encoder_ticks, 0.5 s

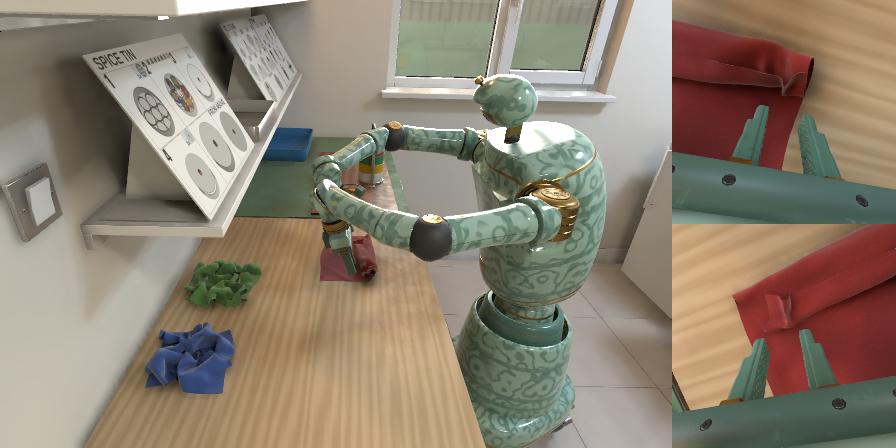R joints 116 4 -110 56 -94 112 -159, 579 -35 37, -35 0 -94, 16 99 -5, 31. L joints 108 27 -90 74 148 -125 93, 575 157 43, -31 -2 -95, -1 100 -2, 31. Torso joints 153. Base. Camera 615 1111 676, 0 -88 -47, -100 -1 2
3369,2089,800,2687,979,3325,240,31,3274,2350,1018,2894,3734,625,3112,31,153,0,0,2048

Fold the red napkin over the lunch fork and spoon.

3376,2097,805,2703,973,3307,259,31,3274,2351,1025,2898,3715,634,3109,31,153,0,0,2048
